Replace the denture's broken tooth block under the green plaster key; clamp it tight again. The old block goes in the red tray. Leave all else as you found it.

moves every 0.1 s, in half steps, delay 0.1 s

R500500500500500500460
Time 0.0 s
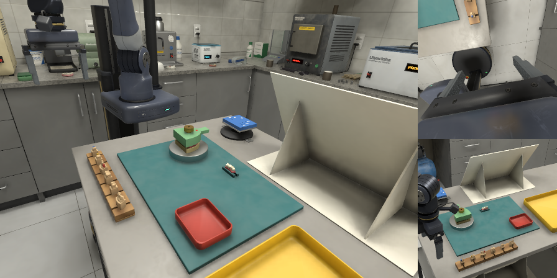C528 R403543410500600501426500433110e419453485

R514500500500514500460
R534500498498534500460
R557500495498554500460
R571500495500568500461
R579502496500576500500
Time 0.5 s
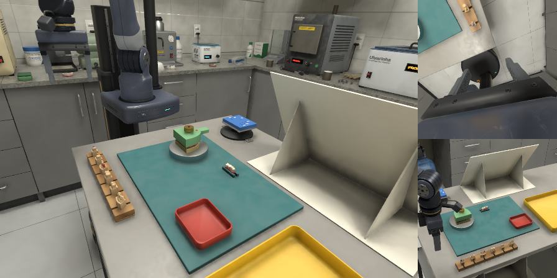C528 R412543409500600500409500459076e420453486

R579502496500578498500
R579502494500580498500
R577500493500578498500
R579500494498578498500
R579502496498578498500
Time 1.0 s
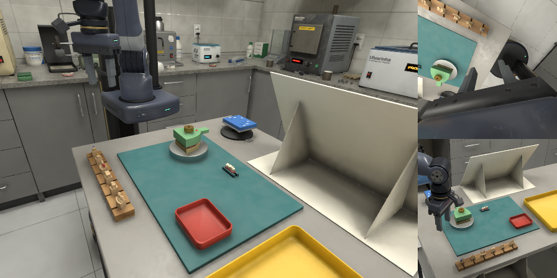C528 R433544407500600500405500531050e425453484

R579502496500578498500
R579502494500578498500
R577500493500576498500
R577502495500578498500
R579502496500580500500
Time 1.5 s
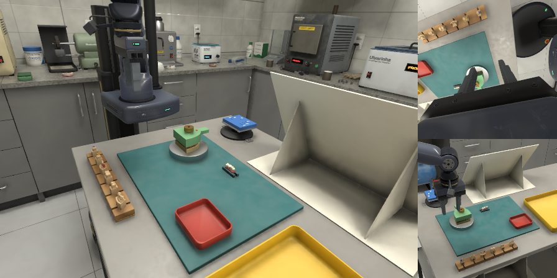C528 R455544405500600500450500586050e432455480

R579502496500578500500
R579500496498578498500
R577500493498578498500
R575504495500578498500
R569508496500578498500
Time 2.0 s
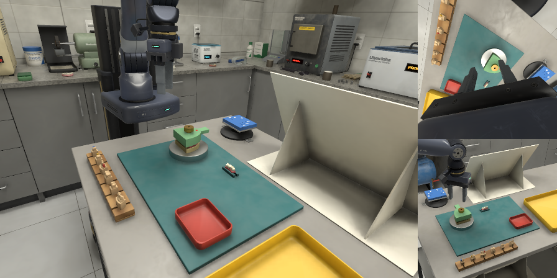C528 R477545403499600500522500598050e440458474

R563520496500570498500
R551538496500552498500
R534546498500532500500
R516544500500514500500
R504530500
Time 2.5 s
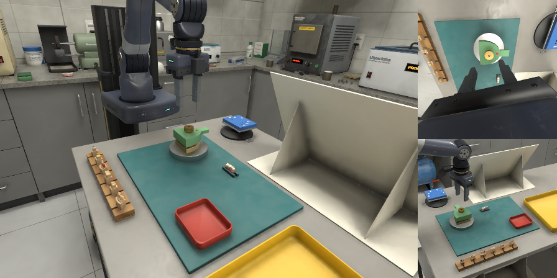C528 R491554402499600500565500576050e449463468

R500512502
hold
hold
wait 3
R496498501
hold
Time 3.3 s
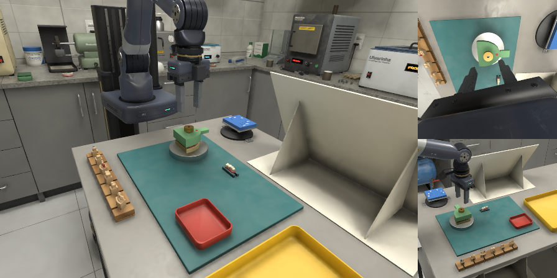C528 R491557402500600500565500576050e450464467

hold
R500502500
R500516502
R499534506
R499544506
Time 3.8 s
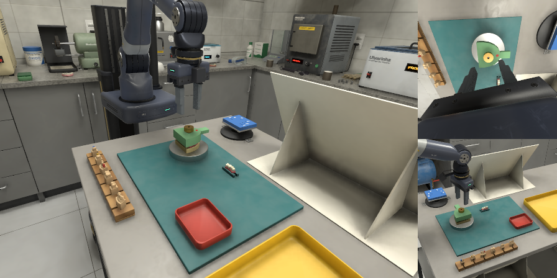C528 R491559402500600500565500576050e450465466

R499548506498500500491
R500544504
R498536504
R498530502
R498528502
